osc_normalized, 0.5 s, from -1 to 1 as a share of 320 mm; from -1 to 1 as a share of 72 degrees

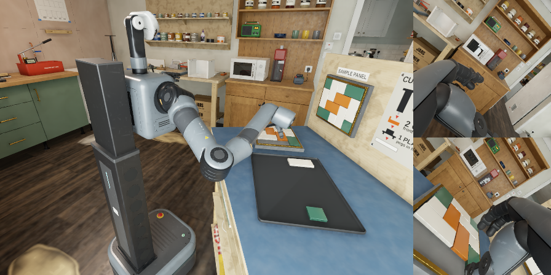R 494 -471 105, 51 -3 -86, 75 50 43, 57, tips 17 10 124, 27 84 125, 6 84 125, -13 40 67. L 493 277 251, 67 -73 -15, -74 -67 -7, 96, tips 17 13 122, 29 -106 123, 6 -107 125, -18 -107 121. Base. Camera -432 -787 509, 68 58 -45, 66 -75 2

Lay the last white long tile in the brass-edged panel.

[-0.150, -0.302, -0.068, -0.059, 0.179, 0.014, -0.19, 0.000, 0.000, 0.000, 0.000, 0.000, 0.000, 0.000, 0.000, 0.000, 0.000, 0.000, 0.000, 0.000, 0.000, 0.000, 0.000, 0.000, 0.000, -1.00, 0.000, 0.000, 0.000, 0.000, 0.000, 0.000, 0.000, 0.000, 0.000, 0.000, 0.000, 0.000, 0.000, 0.000, 0.000]
